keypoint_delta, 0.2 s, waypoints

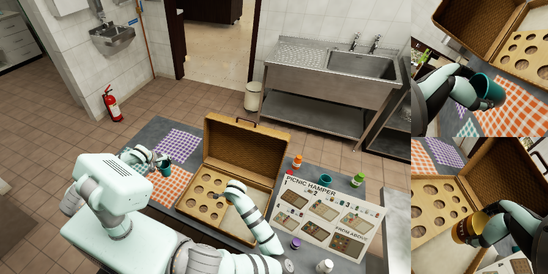R 83 913 547, 0 100 0, 15 0 99, 48, tips 13 10 104, 18 70 105, 3 70 105. L -257 911 714, 0 100 0, -68 0 -73, 50, tips 13 -8 104, 17 -70 105, 3 -72 105. Base. Camera 1944, -3 70 71, 100 5 0

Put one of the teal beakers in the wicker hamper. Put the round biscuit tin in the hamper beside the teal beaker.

R499500500504499514498499486t503535490i500476495m501488498 L518507506510501511490501491t502466492i499522496m502514497 B500499500
